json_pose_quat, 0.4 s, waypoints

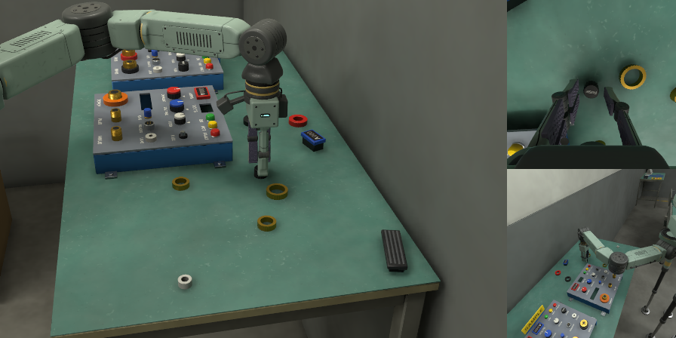R 767 -95 36, 0 0 -100, -38 -92 0, 41. Base. Camera 220 -1000 664, 43 74 -52, 87 -50 1
{"arm": {"position": [0.767, -0.095, 0.036], "rotation": [0.002, 0.981, -0.196, 0.000], "gripper": 0.041}, "base": [0.000, 0.000, 0.000]}

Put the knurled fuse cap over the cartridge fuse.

{"arm": {"position": [0.766, -0.095, 0.021]}}
